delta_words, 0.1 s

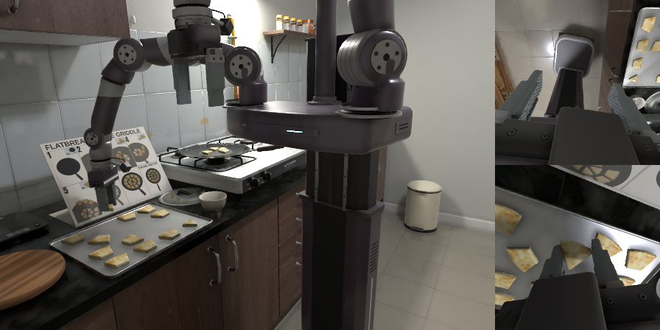R -466 390 1011, -1 100 0, 11 0 99, 39. L -92 40 630, 0 100 0, -68 0 74, 94. Base. Camera 464, -1 26 97, 100 4 0

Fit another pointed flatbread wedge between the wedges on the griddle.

R right 27 up 21 away 45 ccw 2 tipright 1 close 4 L away 1 tipaway 0 B500500500
